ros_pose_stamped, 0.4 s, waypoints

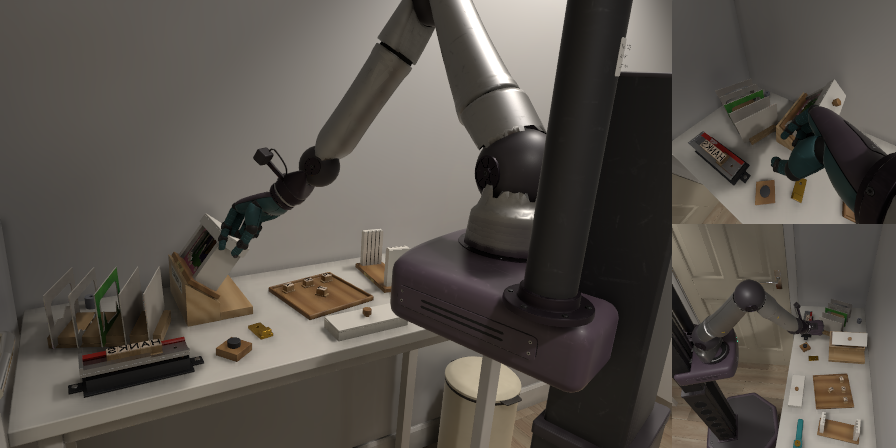R 554 143 199, 3 55 -84, 100 -5 0, 19, tips 15 23 124, 15 70 125, 7 43 74, -10 40 66, -22 39 60. Base. Camera -237 653 533, 67 -68 -29, -70 -71 4
pose: {position: {x: 0.5537, y: 0.1427, z: 0.1990}, orientation: {x: -0.695, y: -0.659, z: -0.208, w: 0.198}}
gripper: {position: 0.0188}
thumb: {thumb_x: 0.0146, thumb_y: 0.0230, thumb_z: 0.1241}
index: {index_x: 0.0152, index_y: 0.0704, index_z: 0.1254}
middle: {middle_x: 0.0066, middle_y: 0.0433, middle_z: 0.0739}
ring: {ring_x: -0.0102, ring_y: 0.0401, ring_z: 0.0657}
little: {little_x: -0.0217, little_y: 0.0393, little_z: 0.0596}
base: {forward: 0.0000, left: 0.0000, turn_left: 0.000}

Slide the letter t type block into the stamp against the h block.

pose: {position: {x: 0.5664, y: -0.0214, z: 0.1998}, orientation: {x: -0.606, y: -0.742, z: -0.181, w: 0.223}}
gripper: {position: 0.0186}
thumb: {thumb_x: 0.0147, thumb_y: 0.0229, thumb_z: 0.1241}
index: {index_x: 0.0151, index_y: 0.0706, index_z: 0.1254}
middle: {middle_x: 0.0066, middle_y: 0.0434, middle_z: 0.0741}
ring: {ring_x: -0.0103, ring_y: 0.0400, ring_z: 0.0656}
little: {little_x: -0.0210, little_y: 0.0394, little_z: 0.0589}
